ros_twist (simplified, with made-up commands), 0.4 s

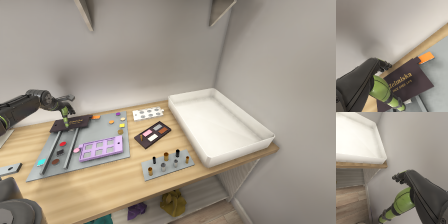R 378 -302 243, 0 0 -100, 100 0 0, 96, tips 15 -12 123, 21 106 124, 4 106 125, -13 107 122, -28 104 102. L 420 754 59, -1 0 -100, -77 -64 1, 96, tips 15 12 123, 21 -105 124, 4 -106 125, -13 -107 122, -28 -104 102. Base. Camera 100 35 545, 73 31 -61, 39 -92 0

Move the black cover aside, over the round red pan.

right_twist: {linear: {x: 0.000, y: 0.000, z: 0.000}, angular: {x: 0.00, y: 0.00, z: 0.00}}
right_gripper: {position: 0.096}
right_thumb: {thumb_x: 0.000, thumb_y: 0.000, thumb_z: 0.000}
right_index: {index_x: 0.000, index_y: 0.000, index_z: 0.000}
right_middle: {middle_x: 0.000, middle_y: 0.000, middle_z: 0.000}
right_ring: {ring_x: 0.000, ring_y: 0.000, ring_z: 0.000}
right_little: {little_x: 0.000, little_y: 0.000, little_z: 0.000}
left_twist: {linear: {x: 0.001, y: -0.005, z: -0.005}, angular: {x: 0.00, y: 0.00, z: 0.00}}
left_gripper: {position: 0.096}
left_thumb: {thumb_x: 0.000, thumb_y: 0.000, thumb_z: 0.000}
left_index: {index_x: 0.000, index_y: 0.000, index_z: 0.000}
left_middle: {middle_x: 0.000, middle_y: 0.000, middle_z: 0.000}
left_ring: {ring_x: 0.000, ring_y: 0.000, ring_z: 0.000}
left_little: {little_x: 0.000, little_y: 0.000, little_z: 0.000}
cmd_vel: {linear: {x: 0.000, y: 0.000}, angular: {z: 0.000}}
